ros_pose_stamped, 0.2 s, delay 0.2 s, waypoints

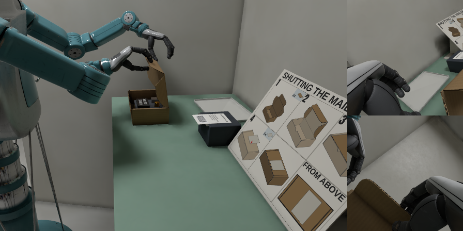R 537 54 207, 93 -8 -37, 37 -3 93, 18, tips 15 31 124, 21 64 125, 4 64 125. L 634 197 198, 14 -42 -90, -87 38 -32, 41, tips 16 -19 124, 21 -75 125, 4 -75 125. Base. Camera 298 -1008 476, 29 87 -40, 95 -30 4
right_pose: {position: {x: 0.5374, y: 0.0537, z: 0.2069}, orientation: {x: 0.611, y: 0.558, z: 0.378, w: 0.415}}
right_gripper: {position: 0.0180}
right_thumb: {thumb_x: 0.0149, thumb_y: 0.0308, thumb_z: 0.1243}
right_index: {index_x: 0.0214, index_y: 0.0637, index_z: 0.1247}
right_middle: {middle_x: 0.0042, middle_y: 0.0639, middle_z: 0.1248}
left_pose: {position: {x: 0.6342, y: 0.1973, z: 0.1978}, orientation: {x: 0.511, y: -0.828, z: 0.223, w: 0.051}}
left_gripper: {position: 0.0406}
left_thumb: {thumb_x: 0.0158, thumb_y: -0.0193, thumb_z: 0.1240}
left_index: {index_x: 0.0209, index_y: -0.0750, index_z: 0.1252}
left_middle: {middle_x: 0.0039, middle_y: -0.0749, middle_z: 0.1252}
base: {forward: 0.0000, left: 0.0000, turn_left: 0.000}

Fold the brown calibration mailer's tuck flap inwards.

right_pose: {position: {x: 0.5164, y: -0.0226, z: 0.1980}, orientation: {x: 0.632, y: 0.638, z: 0.323, w: 0.299}}
right_gripper: {position: 0.0262}
right_thumb: {thumb_x: 0.0149, thumb_y: 0.0264, thumb_z: 0.1243}
right_index: {index_x: 0.0212, index_y: 0.0680, index_z: 0.1250}
right_middle: {middle_x: 0.0042, middle_y: 0.0679, middle_z: 0.1247}
left_pose: {position: {x: 0.6337, y: 0.1972, z: 0.1976}, orientation: {x: 0.511, y: -0.829, z: 0.222, w: 0.051}}
left_thumb: {thumb_x: 0.0163, thumb_y: -0.0199, thumb_z: 0.1243}
left_index: {index_x: 0.0209, index_y: -0.0750, index_z: 0.1251}
left_middle: {middle_x: 0.0043, middle_y: -0.0750, middle_z: 0.1253}
base: {forward: -0.0001, left: 0.0000, turn_left: 0.000}
